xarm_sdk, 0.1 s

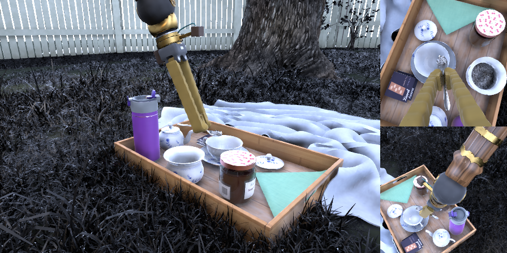R 1139 -90 123, 15 -35 -93, -90 -43 2, 3. Camera 650 -560 353, 65 68 -33, 72 -69 -1
arm.set_servo_cartesian([1139.3, -90.1, 122.7, 178.9, -22.0, -63.8])
arm.set_gripper_position(20)

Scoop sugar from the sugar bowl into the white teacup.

arm.set_servo_cartesian([1156.0, -90.4, 119.7, 180.7, -22.4, -57.6])
arm.set_gripper_position(0)
